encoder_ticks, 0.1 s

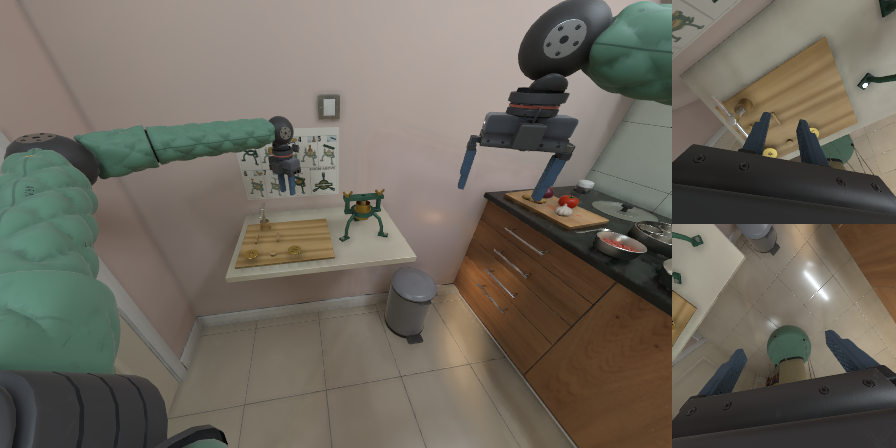R joints 112 39 -84 115 114 -100 79, 616 -80 362, 0 0 -100, 0 -100 0, 110. L joints 113 66 -111 96 99 -89 18, 774 517 178, 1 0 -100, -19 -98 0, 37. Torso joints 565. Camera 144 39 534, 76 34 -55, 41 -91 0
3321,2495,1093,3360,3342,909,2949,110,3335,2799,790,3146,3172,1037,2249,37,565

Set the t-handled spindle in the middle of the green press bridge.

3322,2495,1093,3359,3343,908,2948,110,3352,2831,767,3145,3165,1038,2415,37,563
